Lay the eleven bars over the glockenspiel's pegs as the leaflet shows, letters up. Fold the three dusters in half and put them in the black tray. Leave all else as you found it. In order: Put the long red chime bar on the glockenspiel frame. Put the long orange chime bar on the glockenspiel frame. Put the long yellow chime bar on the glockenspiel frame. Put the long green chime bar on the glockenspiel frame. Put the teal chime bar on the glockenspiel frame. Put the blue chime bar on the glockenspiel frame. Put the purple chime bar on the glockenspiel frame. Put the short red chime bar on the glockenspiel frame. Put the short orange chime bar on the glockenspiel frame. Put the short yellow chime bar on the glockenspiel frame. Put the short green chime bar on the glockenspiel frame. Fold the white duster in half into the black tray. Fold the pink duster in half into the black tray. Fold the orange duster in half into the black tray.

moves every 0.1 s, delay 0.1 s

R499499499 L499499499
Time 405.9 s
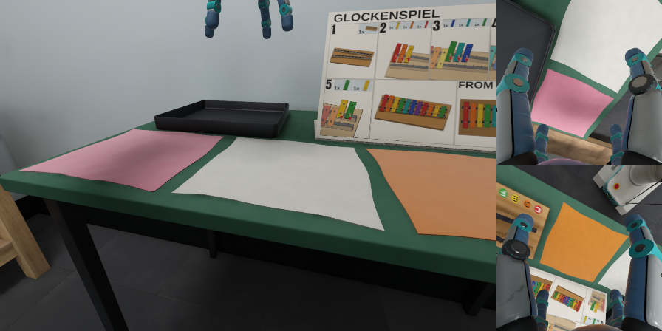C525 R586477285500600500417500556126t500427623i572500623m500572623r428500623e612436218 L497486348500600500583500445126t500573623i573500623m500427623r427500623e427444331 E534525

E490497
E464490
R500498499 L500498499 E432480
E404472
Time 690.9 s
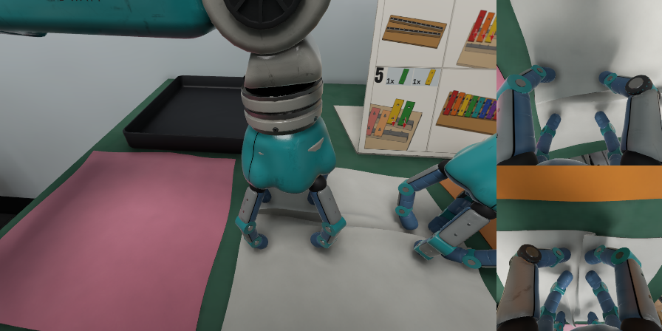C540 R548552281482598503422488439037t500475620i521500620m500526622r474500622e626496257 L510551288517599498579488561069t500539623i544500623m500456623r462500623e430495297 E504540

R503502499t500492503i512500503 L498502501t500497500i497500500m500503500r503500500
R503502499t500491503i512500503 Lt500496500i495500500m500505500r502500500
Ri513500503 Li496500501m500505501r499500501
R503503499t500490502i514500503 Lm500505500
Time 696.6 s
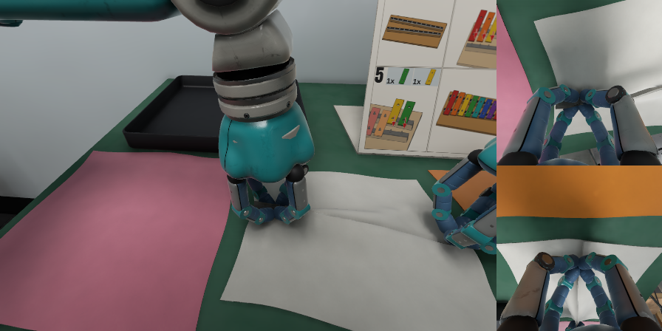C540 R552549280483598502422488439007t500490622i508500621m500510621r492500621e630492254 L506548288517598498578488561006t500510620i510500620m500491620r493500619e425494297 E504540

Rt500504501i496500501m500496501r504500501
Rt500505500i495500500m500495500r506500500
Rt500506499i494500499m500494499
Rt500494499i506500499m500505499r494500499 L500498499
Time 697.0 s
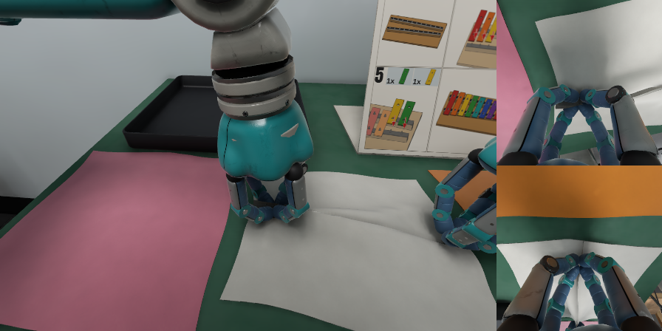C540 R552549280483598502422488439004t500492624i508500624m500509624r492500624e630492254 L506548288517598498579488561006t500510620i510500620m500491620r493500619e425494297 E504540

R498498499i507500499 L500495499
R497497499t500497499i504500499m500503499r496500499 L500493499
R497497500t500494500i507500500m500507500r493500500 L500493500
R498497500t500495500i506500500m500506500r494500500 L500493500
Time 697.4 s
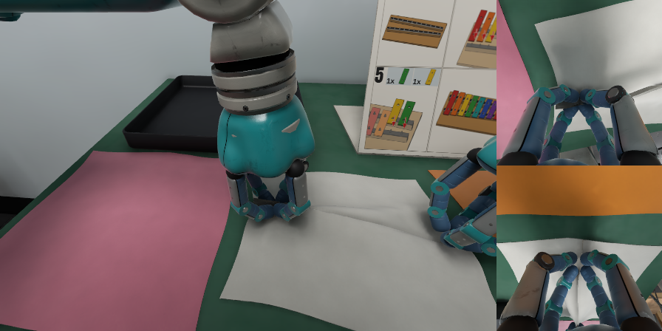C540 R552549280483598502422488439011t500487623i512500623m500512623r488500623e630492255 L506547288517598497579488561006t500510620i510500620m500491620r493500619e425493297 E504540

R498497500t500493500i507500500m500507500r493500500 L500493499
R497497499t500496500 L500493499
R497498499t500495500i506500500m500506500r494500500 L500493499
R498498500t500495500i506500500m500506500r494500500 L500493499
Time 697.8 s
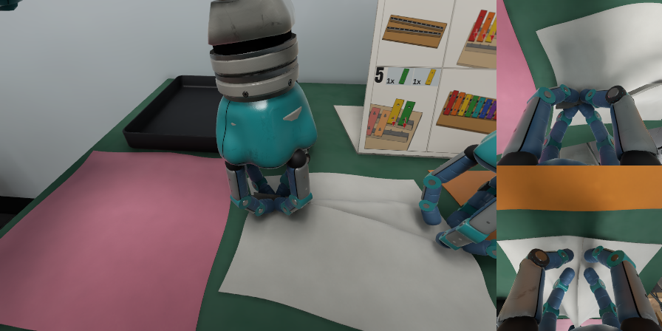C540 R551548280483598502422488439024t500481623i518500623m500518623r482500623e629492256 L506545288517598498579488561006t500510620i510500620m500491620r493500619e425492298 E504540

R498498500t500494500i506500500m500506500r494500500 L500493499
R497497499t500495500i505500500m500505500r494500500 L500493500
R497498499t500495500i506500500m500506500r494500500 L499493500
R497498500t500495500i506500500m500506500r494500500 L499493499
